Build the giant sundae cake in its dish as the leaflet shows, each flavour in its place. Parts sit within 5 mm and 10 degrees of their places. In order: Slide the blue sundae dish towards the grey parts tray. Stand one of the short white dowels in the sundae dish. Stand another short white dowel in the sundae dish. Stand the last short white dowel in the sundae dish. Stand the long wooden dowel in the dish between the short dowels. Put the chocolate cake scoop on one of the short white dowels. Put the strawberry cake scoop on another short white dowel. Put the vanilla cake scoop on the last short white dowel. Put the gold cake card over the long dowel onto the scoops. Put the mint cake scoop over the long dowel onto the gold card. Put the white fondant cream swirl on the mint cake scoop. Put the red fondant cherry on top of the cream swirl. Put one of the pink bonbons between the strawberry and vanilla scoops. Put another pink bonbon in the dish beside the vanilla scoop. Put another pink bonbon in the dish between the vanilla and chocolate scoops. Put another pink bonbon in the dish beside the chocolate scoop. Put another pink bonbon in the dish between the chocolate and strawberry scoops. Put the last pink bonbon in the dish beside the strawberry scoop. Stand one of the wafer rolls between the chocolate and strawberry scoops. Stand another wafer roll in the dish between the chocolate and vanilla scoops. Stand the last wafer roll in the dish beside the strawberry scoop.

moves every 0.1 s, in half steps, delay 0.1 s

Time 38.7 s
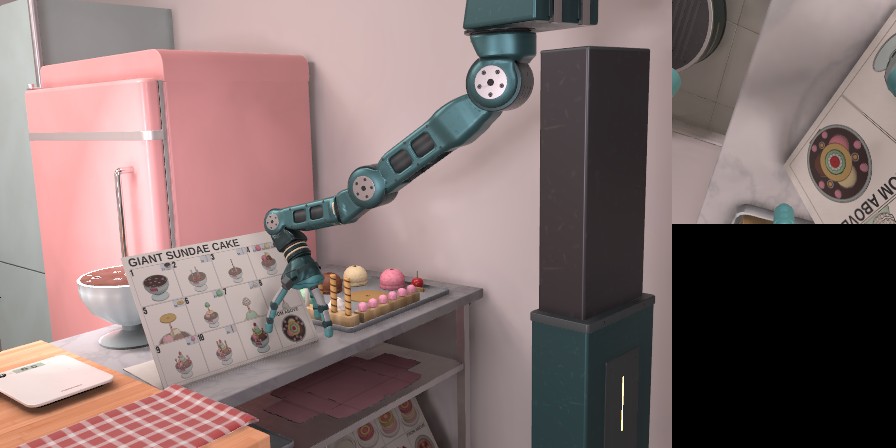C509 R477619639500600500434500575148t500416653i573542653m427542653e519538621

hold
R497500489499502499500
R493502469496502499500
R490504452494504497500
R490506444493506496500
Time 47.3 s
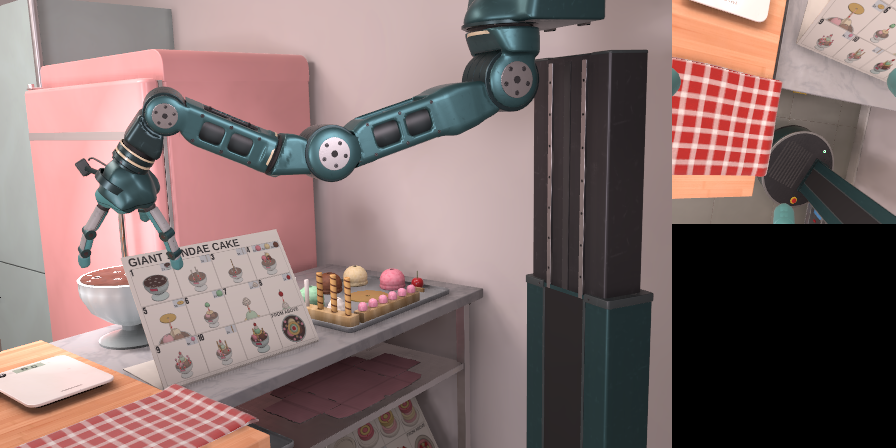C509 R415549532489588546584484551148t500416653i573542653m427542653e495514537

B500500520
R501500503 B500500513
R500500504 B501500504
B507500491
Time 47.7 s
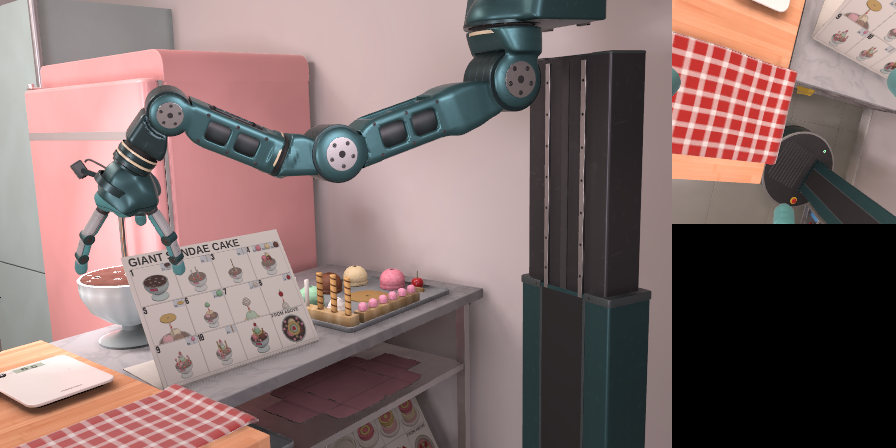C509 R418548523487588545581484556148t500416653i573542653m427542653e498514531

B519500476
R495502502 B531499459
B542498446
R487508500 B550497436
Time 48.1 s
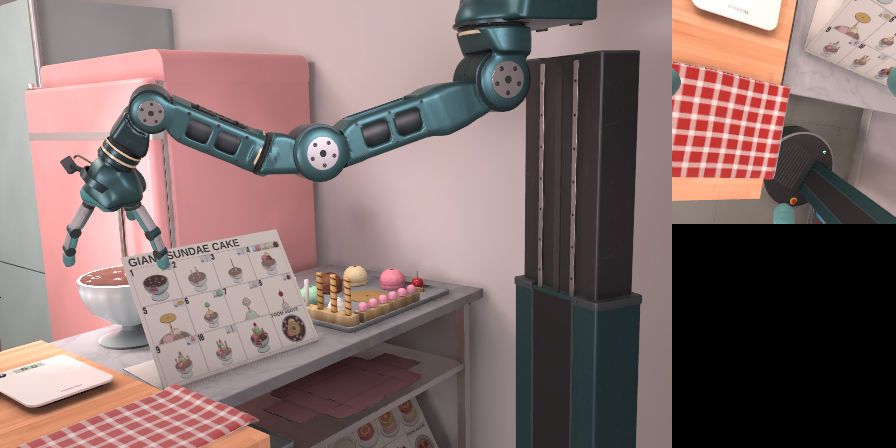C509 R407548534490588546586484549148t500416653i573542653m427542653e489514534

B556497431
R496502505 B557496428
B556496429
B551497435
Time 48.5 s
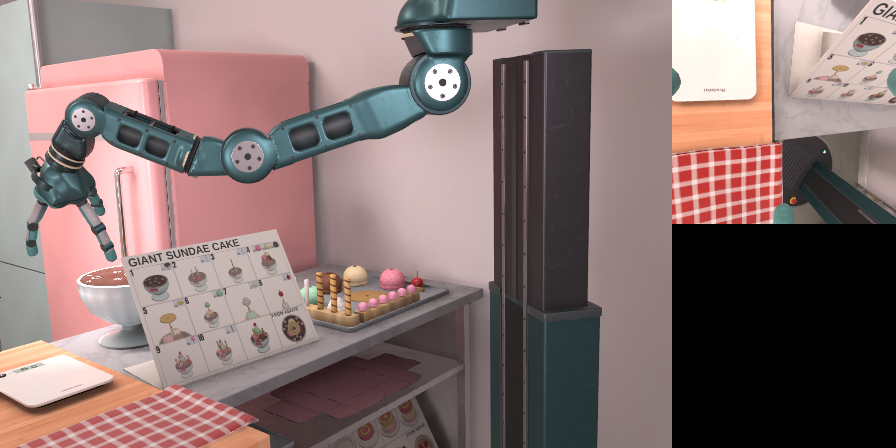C509 R380549565501588547594483530148t500416653i573542653m427542653e463514547

B544498446
R502498498 B534498457
R504496496 B523499471
R508494495 B511499488
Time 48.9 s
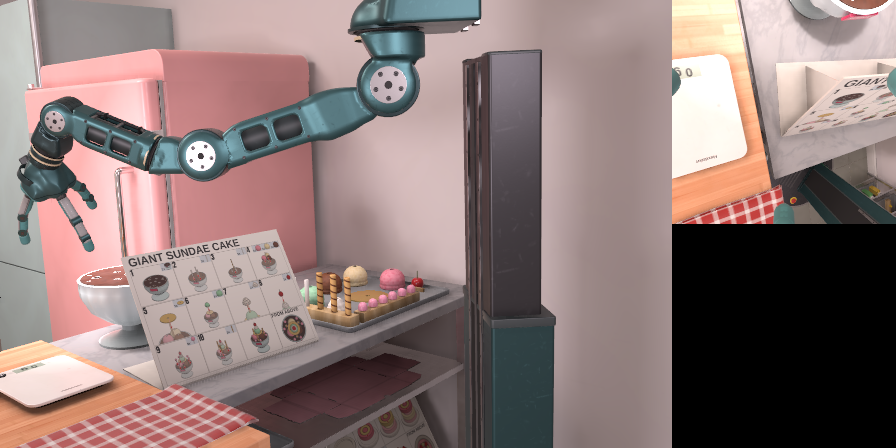C509 R365549591508588546597483515148t500416653i573542653m427542653e443514562

R510494492
B500499500
B502499497
B503499495
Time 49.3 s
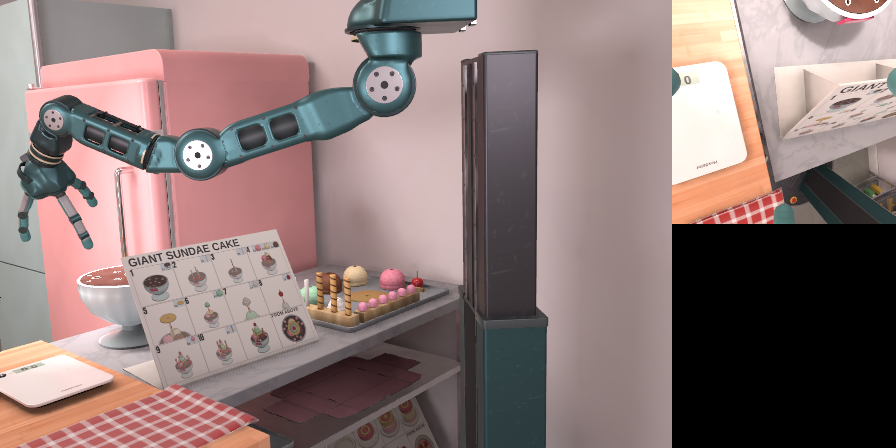C509 R365548592508588546598484514148t500416653i573542653m427542653e440514564

R492504504500500500500 B504499493
B506499493
B507499492
B507499492
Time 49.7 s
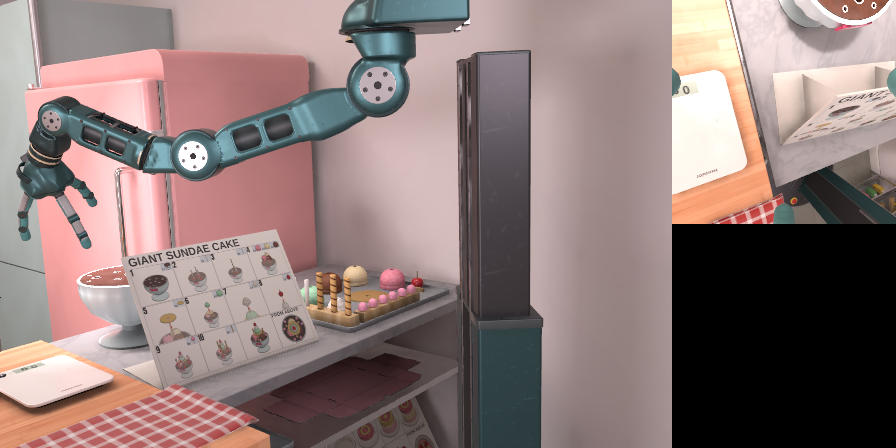C509 R362549596509588546598484512148t500416653i573542653m427542653e438514566

B508499490
B509499489
B509499489
B510499489
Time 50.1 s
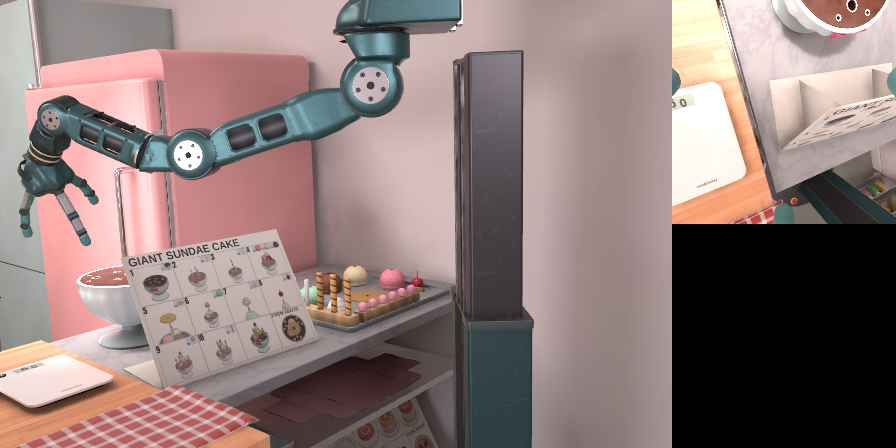C509 R361548602510588546598484509148t500416653i573542653m427542653e435514569

B510499488
B511499488
B511499488
B511499488
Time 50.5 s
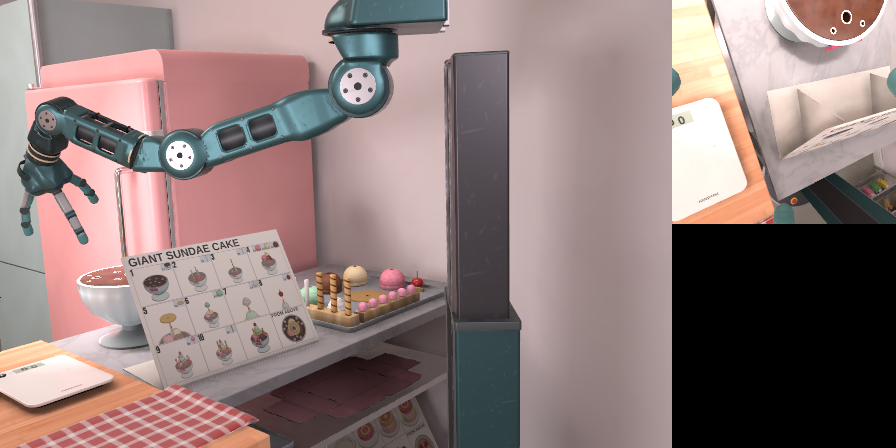C509 R358548609512588545599484505148t500416653i573542653m427542653e431514573

B510499488
B511499487
B511499486
B510499487
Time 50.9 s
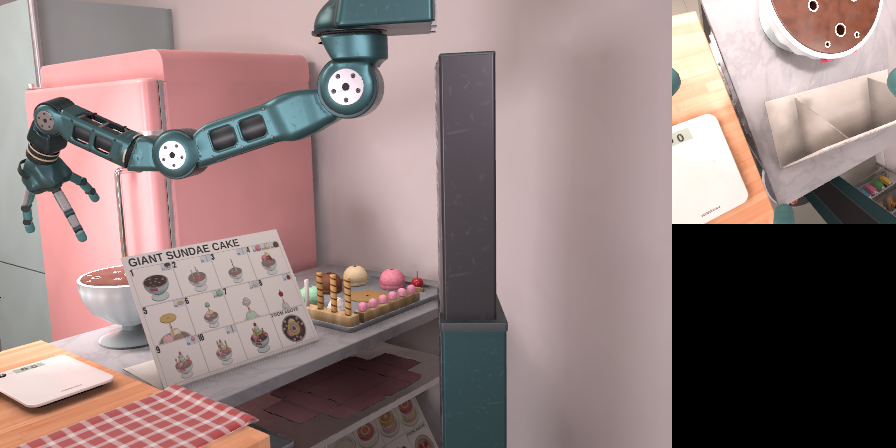C509 R355548616514588545599484501148t500416653i573542653m427542653e427514577

B510499489
B510499489
B509499489
B507499490
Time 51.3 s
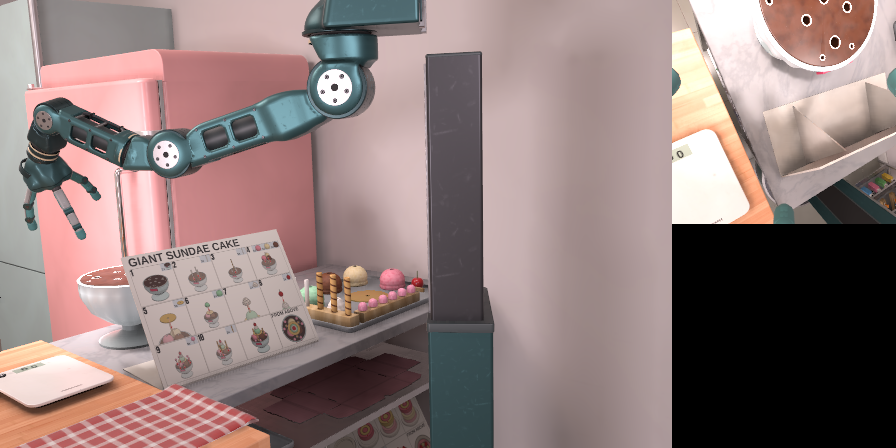C509 R353548623515588544599484498148t500416653i573542653m427542653e424514582

B507499491
B507499491
B506499492
B504499494
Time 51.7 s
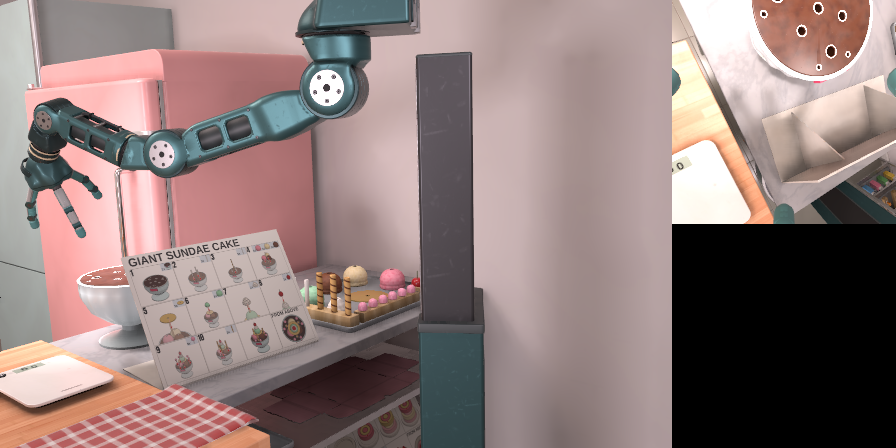C509 R352548628517588544599484495148t500416653i573542653m427542653e421514585

B503499495
B503499495
hold
hold
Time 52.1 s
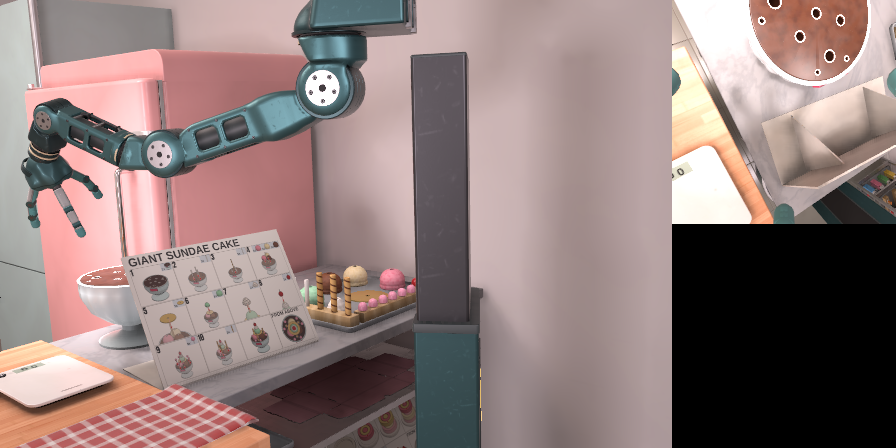C509 R351548630517588544599484494148t500416653i573542653m427542653e420514587

hold
B501499498
B501499497
B502499497
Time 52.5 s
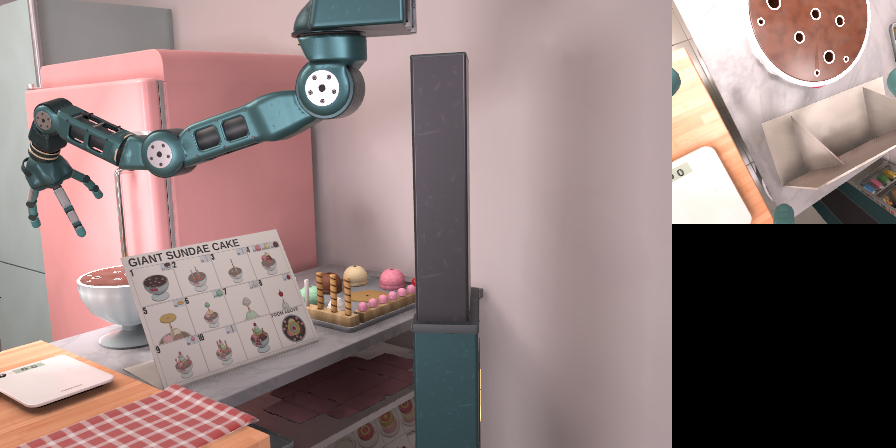C509 R352548631517588544599484494148t500416653i573542653m427542653e420514587

B502499497
B503499497
B503499497
B503499496
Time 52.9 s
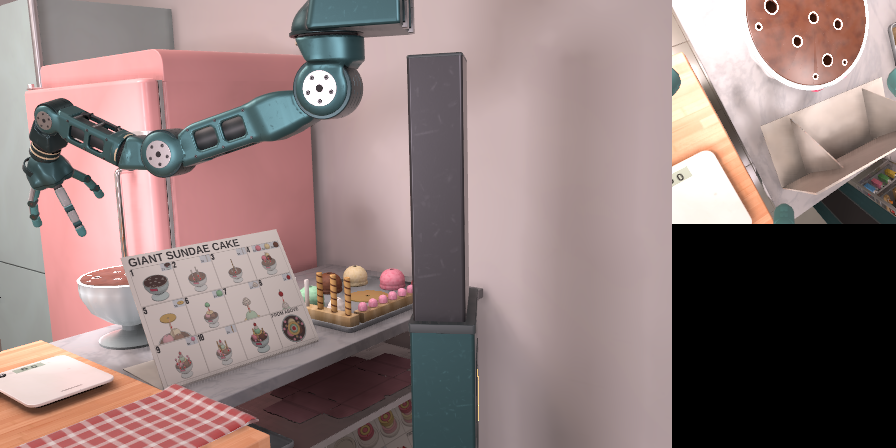C509 R351548633518588543598484492148t500416653i573542653m427542653e419514588

B503499496
B504499495
B504499495
B504499496
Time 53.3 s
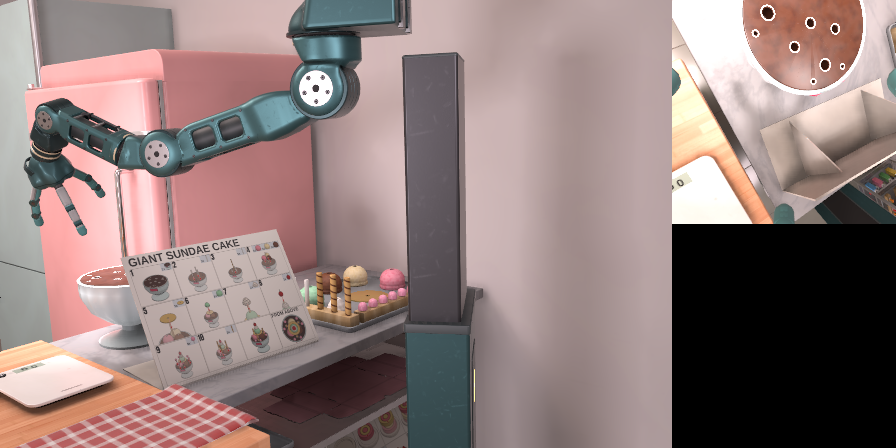C509 R351548636518588543598484491148t500416653i573542653m427542653e418514590

B505499495
B505499494
B505499494
B505499494
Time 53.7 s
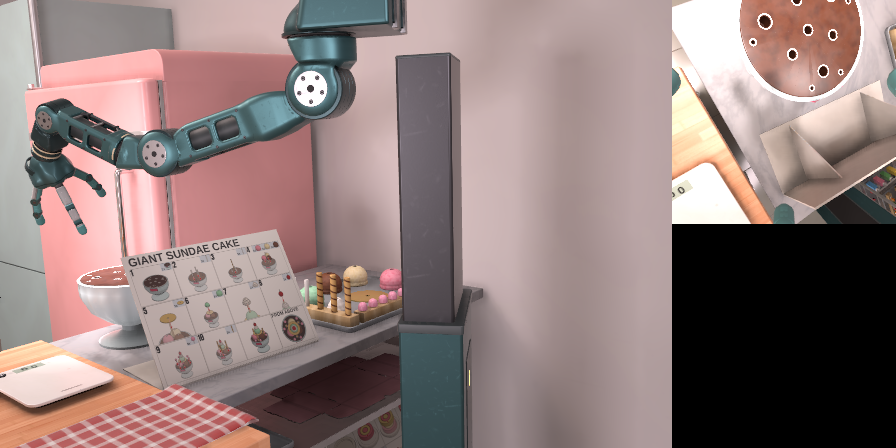C509 R350548639519588543598484489148t500416653i573542653m427542653e416514592

B505499493
B505499494
B505499493
B505499494
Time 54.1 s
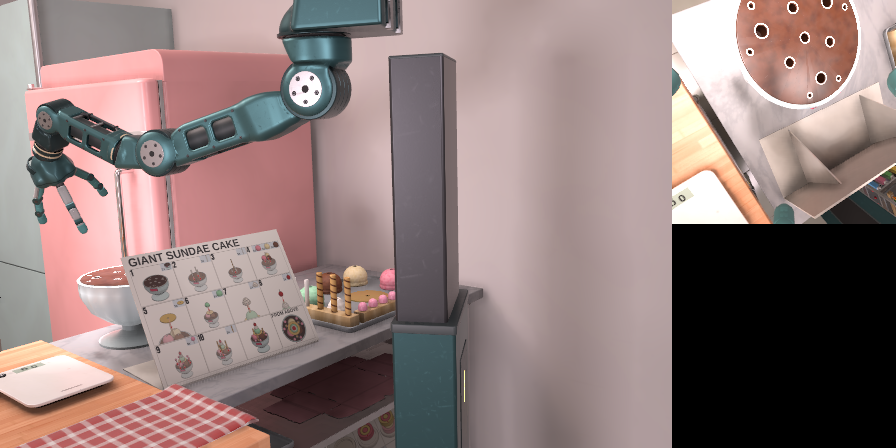C509 R349548643520588542598484487148t500416653i573542653m427542653e415514595

B505499493
B505499494
B505499494
B505499494
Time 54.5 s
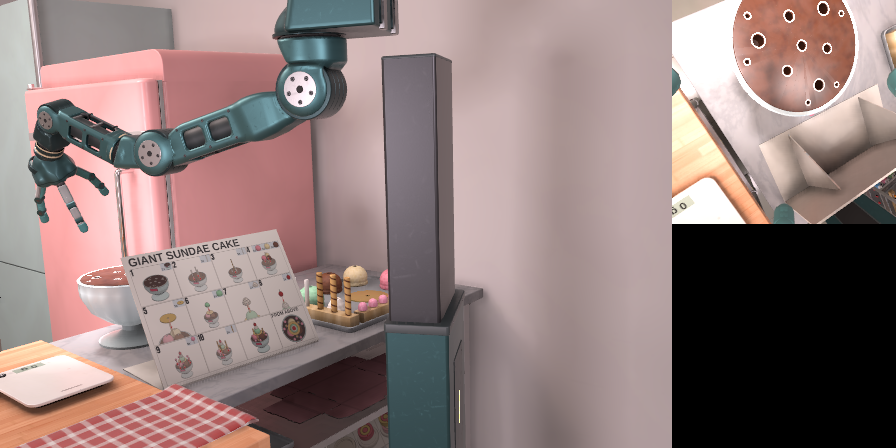C509 R349548646521588542598484485148t500416653i573542653m427542653e413514597

B504499494
B504499495
B503499495
B503499495
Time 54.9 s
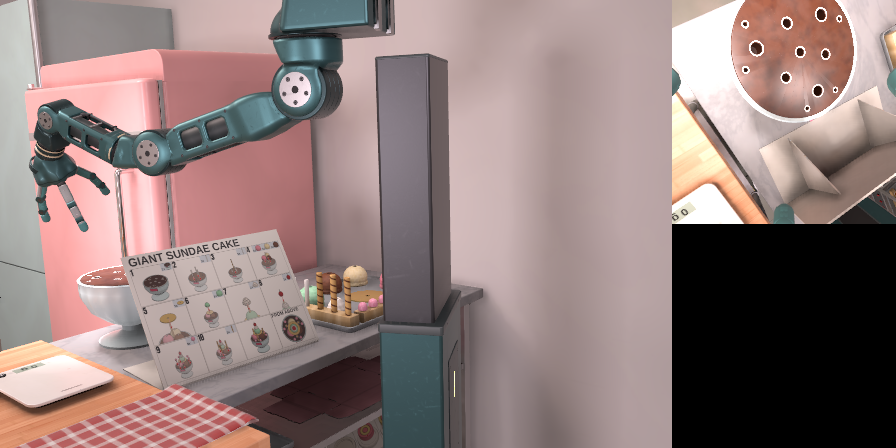C509 R348548650521588542597484484148t500416653i573542653m427542653e412514599

B503499495
B503499495
B502499497
B501499497
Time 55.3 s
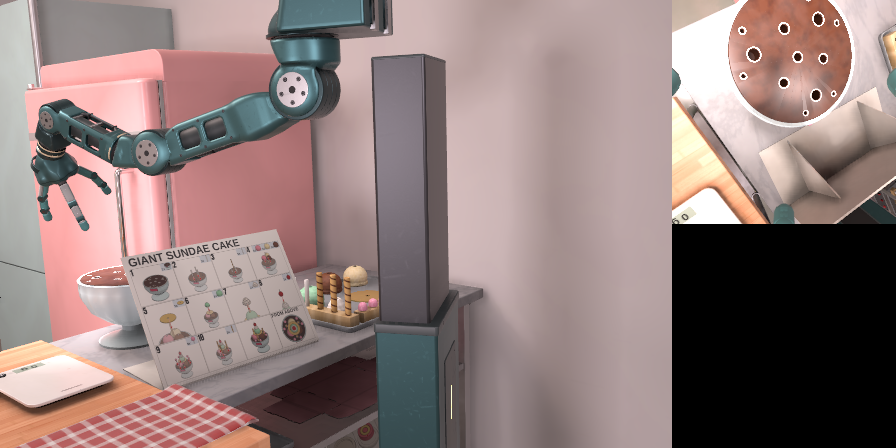C509 R348548652522588541597484483148t500416653i573542653m427542653e411514601

B501499498
B501499498
hold
hold
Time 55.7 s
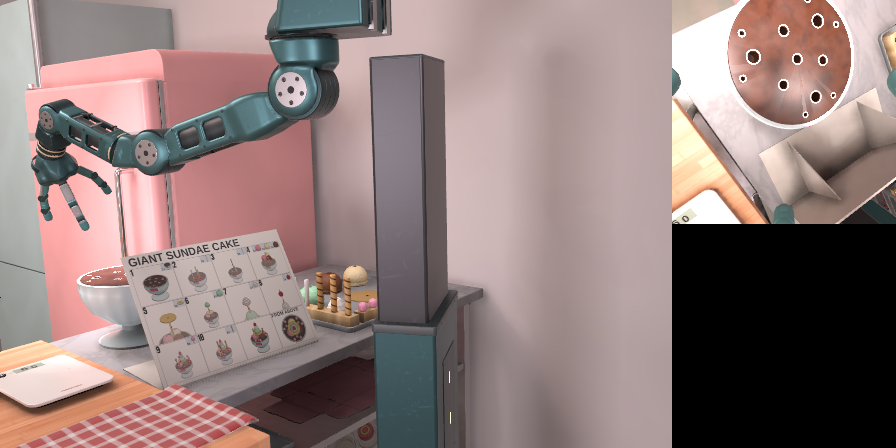C509 R348548653522588541597484482148t500416653i573542653m427542653e411514602

B500500500
E489501
E465503
E431505
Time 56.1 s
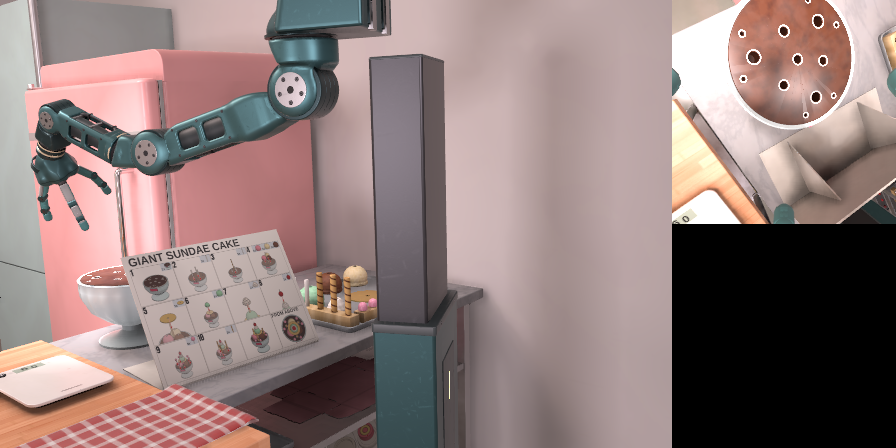C509 R348548653522588541597484482148t500416653i573542653m427542653e411514602

E398508
E373510
E361511
E365510
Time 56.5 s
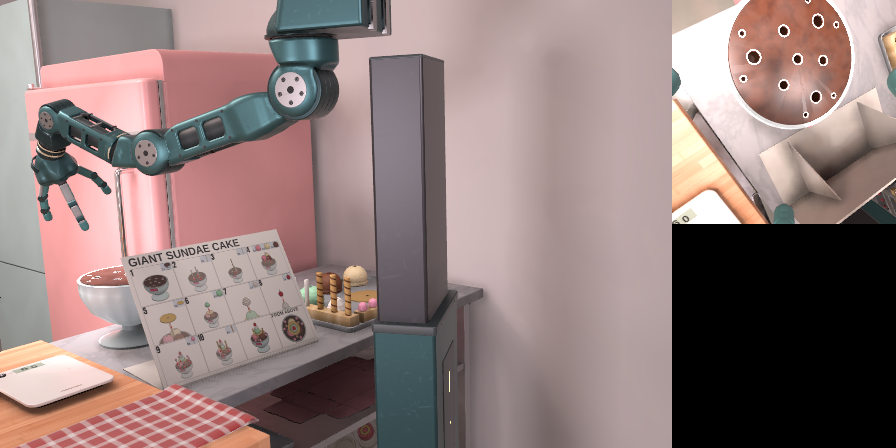C509 R348548653522588541597484482148t500416653i573542653m427542653e411514602

E382509
E413507
hold
hold
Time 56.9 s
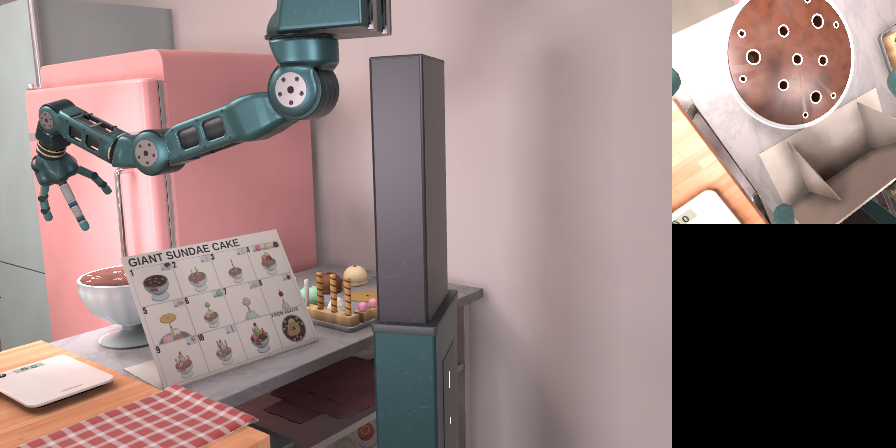C509 R348548653522588541597484482148t500416653i573542653m427542653e411514602

hold
hold
hold
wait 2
R501508504
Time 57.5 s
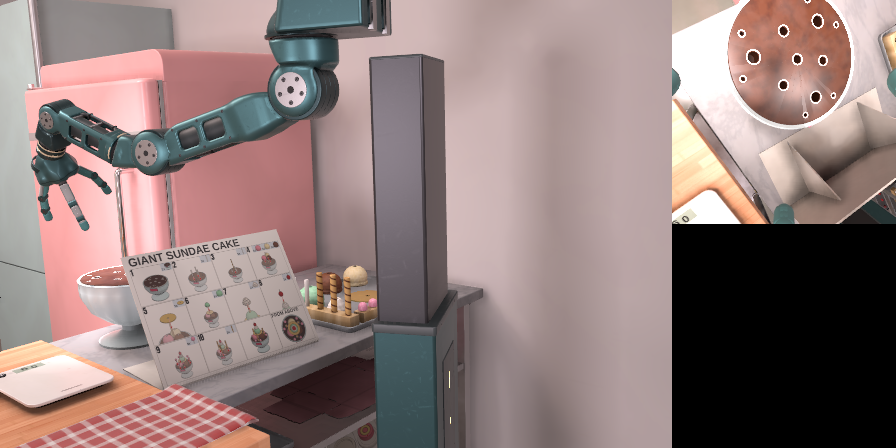C509 R348548653522588541597484482148t500416653i573542653m427542653e411514602

R501520509
R502534513500502500500
R503542516
R503542516
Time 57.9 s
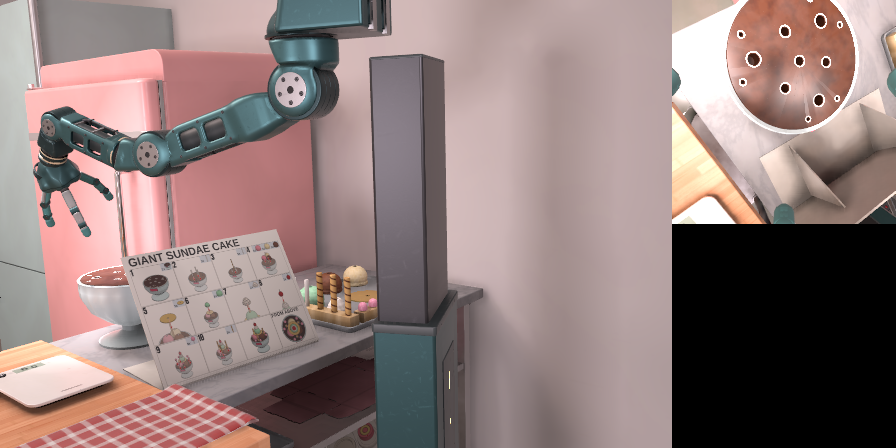C509 R348553655522588541597484481148t500416653i573542653m427542653e411515602

R502540513
R501530509500502500500
R500520506
R499510502
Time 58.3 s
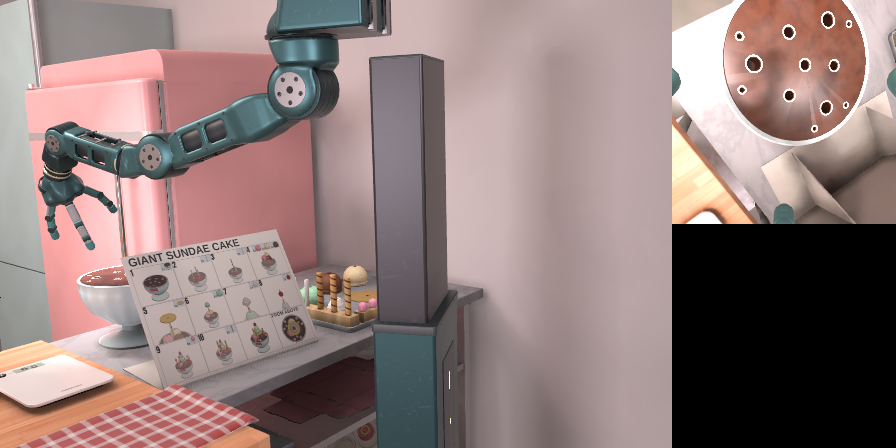C509 R349561657523588541597484480148t500416653i573542653m427542653e412516604

R500504500
hold
hold
R500504500
R500516500e500520500
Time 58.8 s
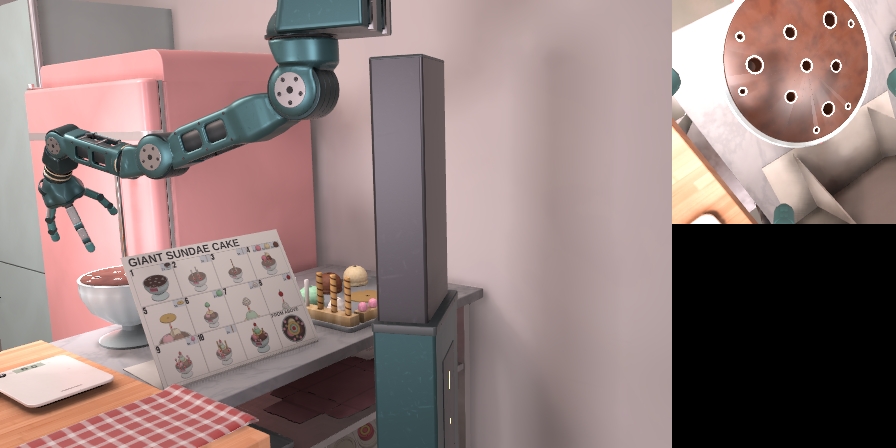C509 R348562657523588541597484480148t500416653i573542653m427542653e412516604

R500534500e500538500
R500548500e500550500
R499550502e500548500
R500550500e500548500
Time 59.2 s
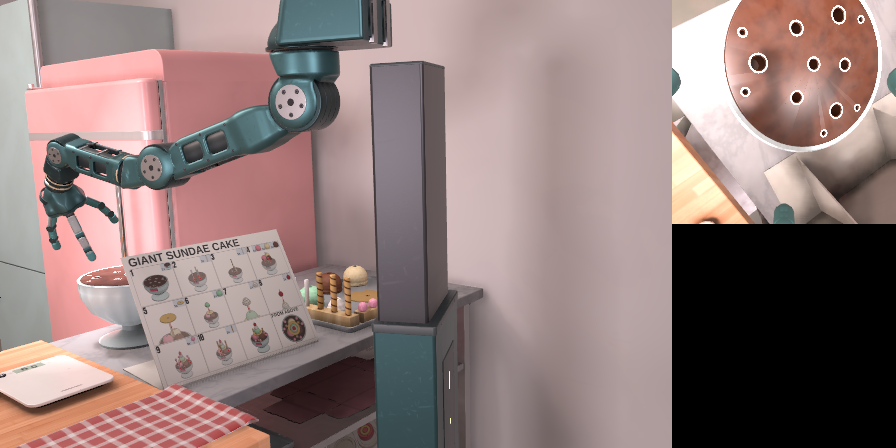C509 R349568657523588541597484481148t500416653i573542653m427542653e412523604

R500542500e500546500
R500526500e502530501
R500508500
hold
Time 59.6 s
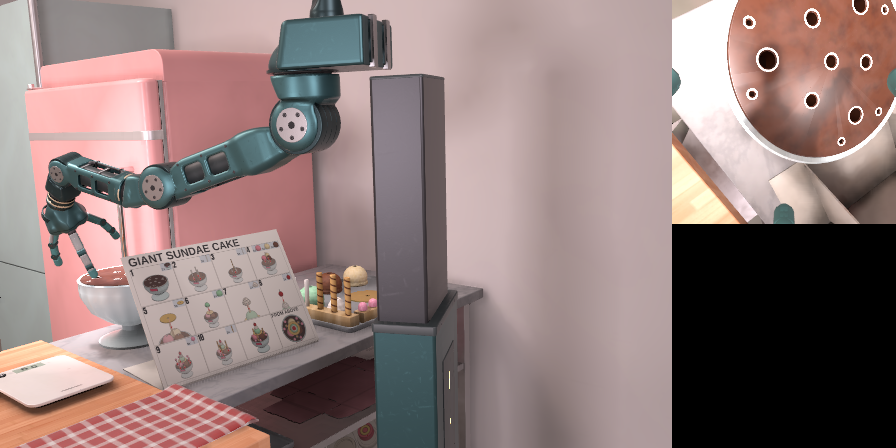C509 R349577657523588541597484481148t500416653i573542653m427542653e412532604

hold
hold
hold
R504512501
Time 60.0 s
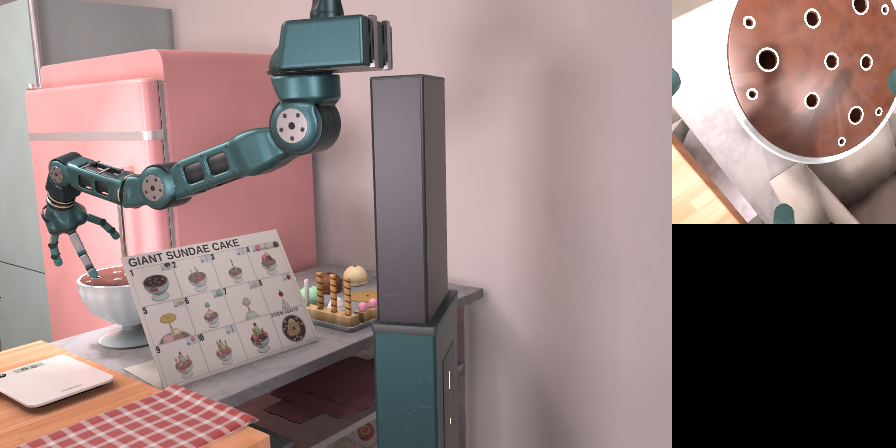C509 R349577657523588541597484480148t500416653i573542653m427542653e412532604

R508526501
R512544502
R514556502
R516560503
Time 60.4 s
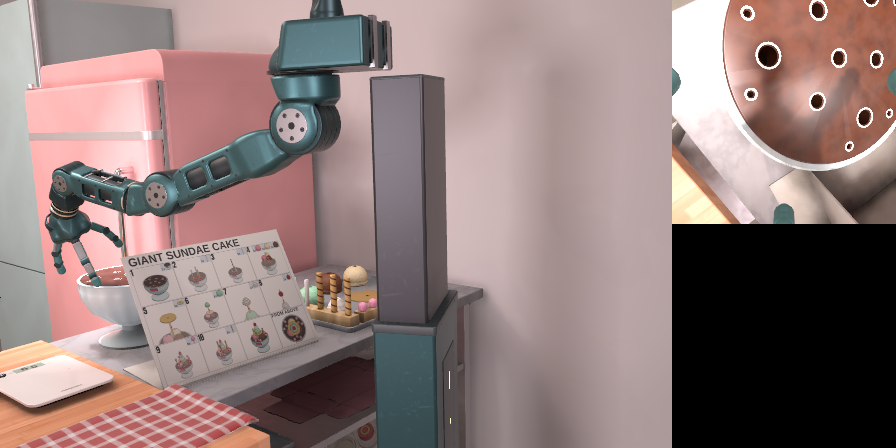C509 R350584658523588541597484481148t500416653i573542653m427542653e414535604

R514554502
R508540502
R506526502
R504512501
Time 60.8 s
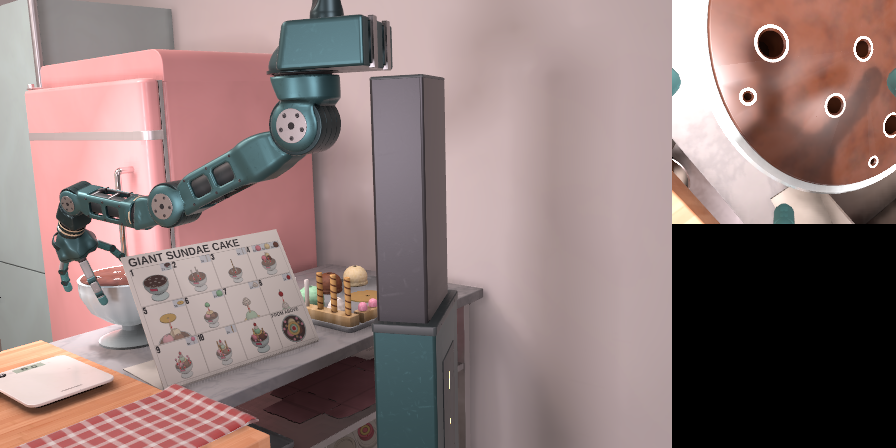C509 R353594658523588541597484480148t500416653i573542653m427542653e416541603

hold
hold
R507500504500498500500
R515500507
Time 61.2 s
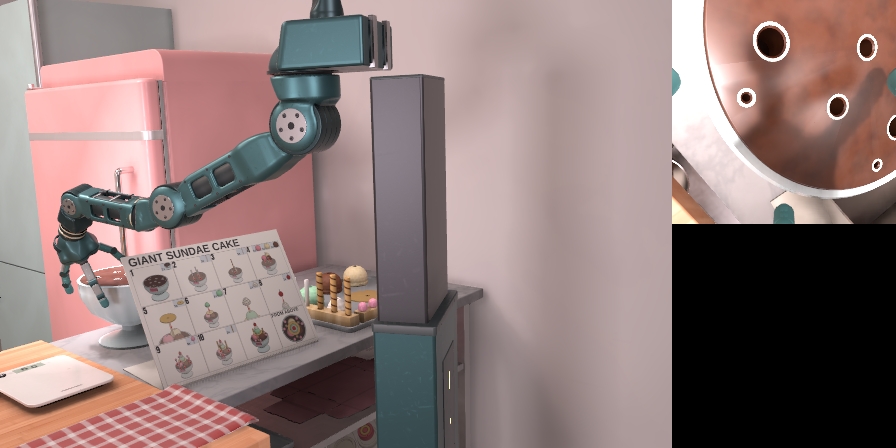C509 R353595658523588541597484481148t500416653i573542653m427542653e417542603

R524498512
R527498515
R534500517
R543500524
